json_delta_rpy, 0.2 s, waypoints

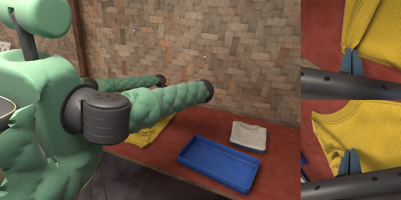R 606 -15 811, 0 -50 -87, 0 87 -50, 1. L 979 -90 810, 0 -50 -86, 1 86 -50, 2. Base. Camera -329 -599 1644, 77 40 -49, 47 -89 0

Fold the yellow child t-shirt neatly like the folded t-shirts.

{"right": {"position": {"x": -0.2, "y": 1.2, "z": 3.4}, "grip": 0.20}, "left": {"position": {"x": 0.0, "y": 2.2, "z": 2.5}, "rotation": {"roll": -0.1, "pitch": 0.0, "yaw": 0.0}, "grip": 0.18}}
